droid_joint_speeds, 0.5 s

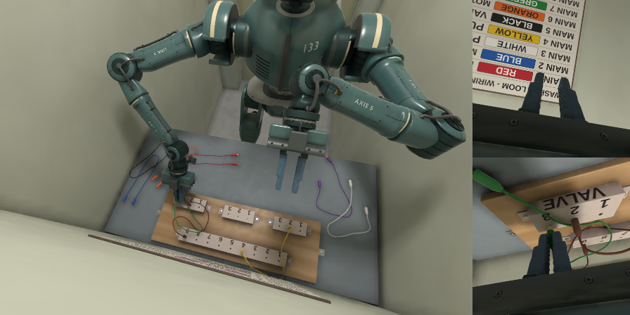R joints 86 59 -122 106 32 -42 82, 514 -302 68, 59 0 -81, 1 100 0, 7. L joints 96 24 -69 114 47 -104 75, 511 57 450, 82 0 -57, 0 100 1, 22. Torso joints 452. Base. Camera 676 18 906, -41 -16 -90, -24 97 -6

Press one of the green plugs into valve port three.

[-0.06, -0.03, 0.00, -0.06, -0.01, 0.04, 0.00, 1.00, 0.00, 0.00, 0.00, -0.01, 0.00, 0.00, 0.00, 0.80, 0.000, 0.000, 0.000, 0.000]
